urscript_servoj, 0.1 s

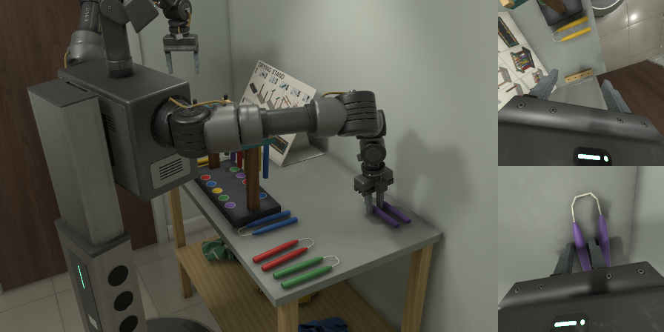R joints 95 42 -127 78 -54 5 -124, 594 -427 17, 12 -4 -99, 95 -29 12, 29. L joints 146 35 -128 119 -67 38 -154, 441 279 342, 0 0 -100, -64 77 0, 82. Torso joints 720. Base. Camera -570 -1146 904, 59 65 -48, 72 -69 -4
servoj([1.6655, 0.7284, -2.2086, 1.3684, -0.9488, 0.0789, -2.1694]) # right
rq_move(188) # right
servoj([2.5505, 0.6073, -2.2421, 2.0707, -1.1774, 0.6590, -2.6948]) # left
rq_move(64) # left
set_torso([0.720])
set_base([0.000, 0.000, 0.0000])

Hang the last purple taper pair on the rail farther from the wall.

servoj([1.6687, 0.7306, -2.2084, 1.3724, -0.9509, 0.0782, -2.1688]) # right
